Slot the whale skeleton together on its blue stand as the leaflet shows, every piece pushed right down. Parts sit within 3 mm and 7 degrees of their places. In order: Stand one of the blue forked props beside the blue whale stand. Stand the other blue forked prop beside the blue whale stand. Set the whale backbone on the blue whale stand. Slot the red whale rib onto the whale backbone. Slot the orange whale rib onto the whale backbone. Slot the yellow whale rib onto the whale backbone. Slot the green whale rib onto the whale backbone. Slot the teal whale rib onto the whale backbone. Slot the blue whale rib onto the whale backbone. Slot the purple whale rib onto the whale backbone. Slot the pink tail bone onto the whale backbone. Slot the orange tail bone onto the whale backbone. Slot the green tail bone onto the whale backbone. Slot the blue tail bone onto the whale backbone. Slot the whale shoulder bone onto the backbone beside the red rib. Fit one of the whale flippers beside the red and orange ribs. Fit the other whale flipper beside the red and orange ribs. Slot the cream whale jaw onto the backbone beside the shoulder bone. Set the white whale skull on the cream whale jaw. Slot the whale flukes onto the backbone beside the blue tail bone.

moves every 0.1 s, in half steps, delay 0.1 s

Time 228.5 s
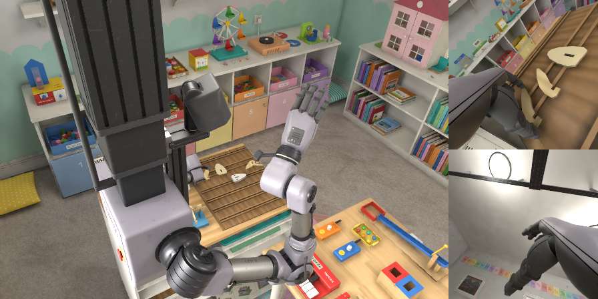C539 R557629456551496586499400496096t515488623i526605624m505606625r484606622l460602603e555733402 L467837603499600501509501400059t515504625i525404626m505456569r489460561l473462555e424767513

L500472500i499508501m500500497r500499498l500499498
L506456498499500498500
L515444493498498494500
L539444479493496483500m500499498r500499499l500499499
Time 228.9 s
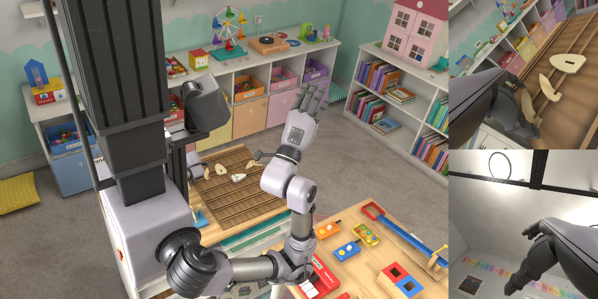C539 R557629456551496586499400496096t515488623i526605624m505606625r484606622l460602603e555733402 L468829602500600501509501400059t515504624i525404626m505456566r488459559l473461553e421766514

L564448465488494475500
L578452456484490469500
L579454453484490469500
L579452453484492469500
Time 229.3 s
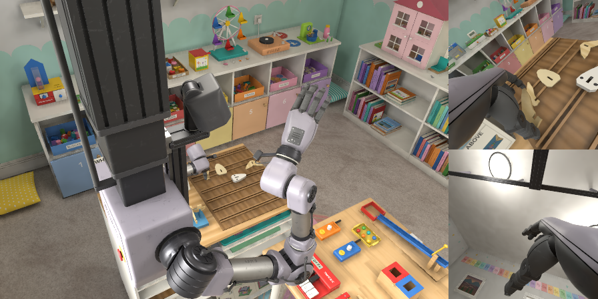C539 R557629456551496586499400496096t515488623i526605624m505606625r484606622l460602603e555733402 L483818594519598492514490402060t515504624i525404626m505455564r488458558l472460552e419766514

L579454453483492468500
L580452455483490468500
L578452454483490468500
L577452452483492468500
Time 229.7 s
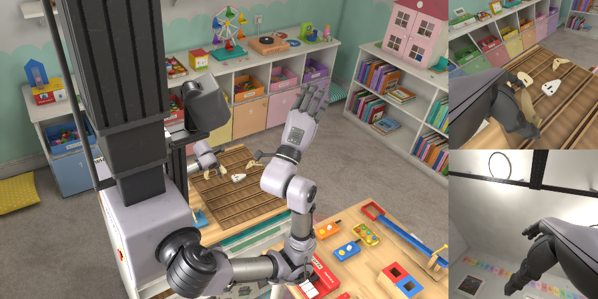C539 R557629456551496586499400496096t515488623i526605624m505606625r484606622l460602603e555733402 L501807583542589484517475405060t515504624i525404626m505455564r488458558l472460552e422767512

L575450453481492468500
L575450453481492468500
L575450453483492468500
L575452453483492466500
